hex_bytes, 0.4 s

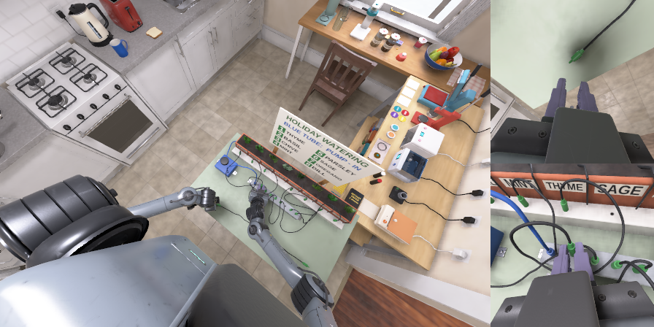R 91 931 166, 22 68 70, 95 0 -30, 11. L -180 908 76, -9 100 -1, 14 0 -99, 21. Base. Camera 1891, 0 95 32, 100 0 0

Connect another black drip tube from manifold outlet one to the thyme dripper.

77080A879800800800FF1800800800800800800C61800800800
